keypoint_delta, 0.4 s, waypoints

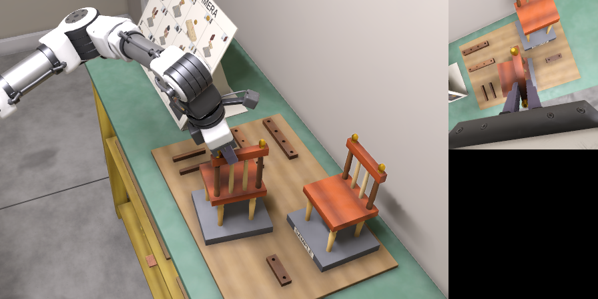R 25 767 773, 34 93 14, 28 4 -96, 15. Base. Camera 1020, 1 70 72, 100 -2 0

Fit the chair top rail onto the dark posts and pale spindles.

R503509501498503484490501512 B500500500
